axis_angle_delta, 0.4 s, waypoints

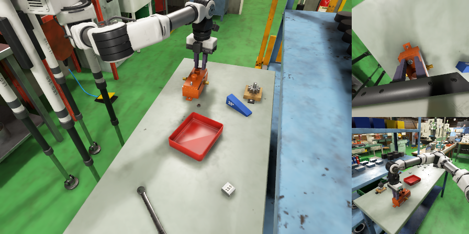R 692 89 70, -1 -1 -100, 97 -26 0, 22. Base. Camera 820 -701 536, -21 69 -69, 96 26 -4

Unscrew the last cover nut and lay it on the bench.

position: -0.1 0.0 0.0; rotation: -0.01 0.00 -1.00 51.4
base: 0.0 0.0 0.0
